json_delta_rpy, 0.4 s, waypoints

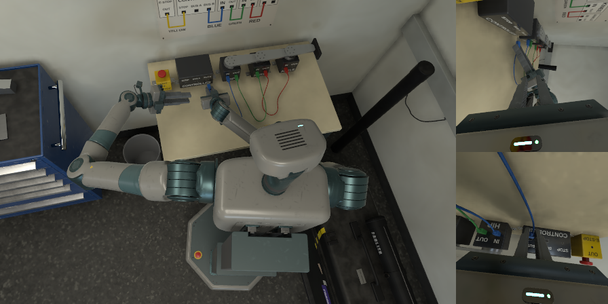R 671 184 42, 78 20 -60, -25 97 0, 15. L 551 281 156, 31 -89 -32, 31 -22 93, 24. Base. Camera -160 185 1395, 35 -7 -93, 2 -100 8

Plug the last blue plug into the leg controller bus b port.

{"right": {"position": {"x": 11.7, "y": 1.6, "z": 1.8}, "rotation": {"roll": 0.0, "pitch": -0.1, "yaw": -0.1}, "grip": 0.00}, "left": {"position": {"x": 0.4, "y": -0.4, "z": -0.1}, "rotation": {"roll": 0.0, "pitch": -0.1, "yaw": 0.0}}, "base": {"forward": 0.2, "left": -0.1, "turn_left": 0.0}}
